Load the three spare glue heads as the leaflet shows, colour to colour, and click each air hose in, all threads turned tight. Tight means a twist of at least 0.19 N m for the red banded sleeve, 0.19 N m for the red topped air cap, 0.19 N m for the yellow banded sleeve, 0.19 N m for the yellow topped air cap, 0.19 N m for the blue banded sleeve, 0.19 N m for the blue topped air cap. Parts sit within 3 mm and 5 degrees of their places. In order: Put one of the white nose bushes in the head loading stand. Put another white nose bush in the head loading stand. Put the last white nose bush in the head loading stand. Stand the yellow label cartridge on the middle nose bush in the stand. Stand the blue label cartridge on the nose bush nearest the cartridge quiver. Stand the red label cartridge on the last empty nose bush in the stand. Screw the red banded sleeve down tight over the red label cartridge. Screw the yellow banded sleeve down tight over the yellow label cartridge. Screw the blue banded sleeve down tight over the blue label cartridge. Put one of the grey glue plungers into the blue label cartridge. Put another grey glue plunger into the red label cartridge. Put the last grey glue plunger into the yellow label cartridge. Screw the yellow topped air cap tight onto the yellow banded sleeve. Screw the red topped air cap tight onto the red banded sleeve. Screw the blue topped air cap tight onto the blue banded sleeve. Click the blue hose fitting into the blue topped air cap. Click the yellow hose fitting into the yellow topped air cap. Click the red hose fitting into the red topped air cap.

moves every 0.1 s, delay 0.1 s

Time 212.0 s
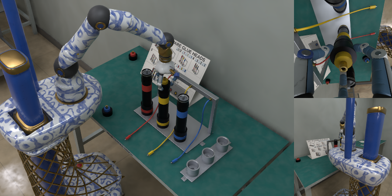C542 R522776584501600501400501492052t500467646i530517646m470518646e454672560

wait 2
R499501499500506500500
R499501499500514500500
R499501500501524500500
R500501500501534501500
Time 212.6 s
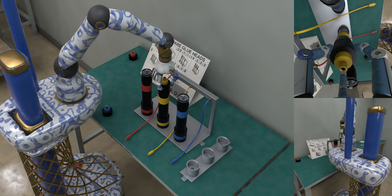C542 R522776584501600501400501501052t500467646i530517646m471518646e454672561

R500501500500545501500
R499501500500552501500
R499501500500555500500
R500501500501555500500
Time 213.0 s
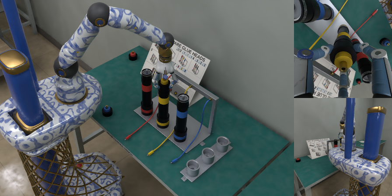C542 R522776584501600501419500558052t500467646i530517646m471518646e454671565

R500501500501554501500
R500501500501555501500
R500501500500555501500
R500501500500555501500i465482482m532481483
